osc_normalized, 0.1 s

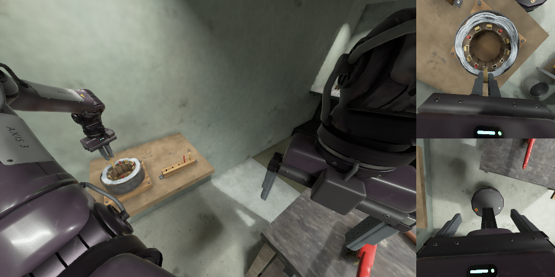R 308 5 377, 0 0 -100, 0 -100 0, 110. L 226 714 165, 0 0 -100, -98 -20 0, 10. Base. Camera 123 57 600, 65 50 -57, 61 -79 0

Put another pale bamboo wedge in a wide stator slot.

[0.000, 0.000, 0.000, 0.000, 0.000, 0.000, -1.00, -0.002, -0.002, -0.039, 0.000, 0.000, 0.000, 1.00, 0.000, 0.000, 0.000]
